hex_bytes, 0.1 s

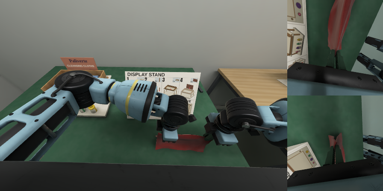R 289 452 152, 0 100 0, -6 0 -100, 5. L 95 453 164, -1 100 1, -6 1 -100, 6. Base. Camera 1371, 0 74 67, 100 0 0

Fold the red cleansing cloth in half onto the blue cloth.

7C47E5757800800800FFF7CD7ED751800800800EF7800800800
